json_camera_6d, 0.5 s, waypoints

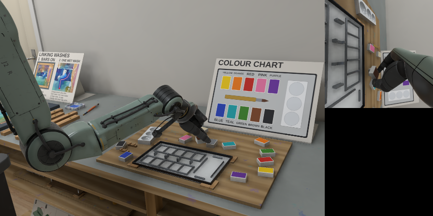R 146 96 1059, 70 64 32, -11 -35 93, 13, tips 20 33 148, 20 77 150, 8 54 76, -13 52 67. Camera 1348, -8 -94 -33
{"arm": {"position": [0.146, 0.096, 1.059], "rotation": [-0.707, 0.686, 0.170, -0.111, -0.345, 0.932], "gripper": 0.013, "thumb": [0.020, 0.033, 0.148], "index": [0.020, 0.077, 0.150], "middle": [0.008, 0.054, 0.076], "ring": [-0.013, 0.052, 0.067]}}

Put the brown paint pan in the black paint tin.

{"arm": {"position": [0.077, 0.124, 1.000], "rotation": [-0.537, 0.811, -0.232, -0.651, -0.224, 0.725], "gripper": 0.000, "thumb": [0.021, 0.042, 0.146], "index": [0.022, 0.068, 0.147], "middle": [0.008, 0.054, 0.076], "ring": [-0.013, 0.052, 0.067]}}
